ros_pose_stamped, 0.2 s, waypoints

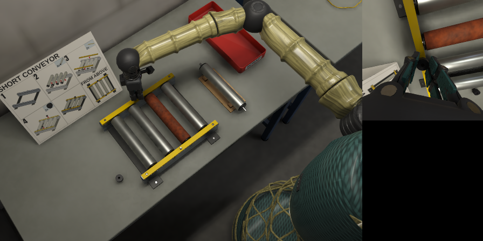R 874 -180 117, 0 1 -100, -49 87 1, 25. Base. Camera 457 398 1371, 15 -38 -91, -94 -35 -1
pose: {position: {x: 0.8743, y: -0.1801, z: 0.1174}, orientation: {x: -0.254, y: 0.967, z: 0.004, w: 0.001}}
gripper: {position: 0.0254}
base: {forward: 0.0000, left: 0.0000, turn_left: 0.000}

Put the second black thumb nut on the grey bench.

pose: {position: {x: 0.8745, y: -0.1806, z: 0.1199}, orientation: {x: -0.254, y: 0.967, z: 0.004, w: 0.002}}
gripper: {position: 0.0003}
base: {forward: 0.0002, left: 0.0000, turn_left: 0.000}
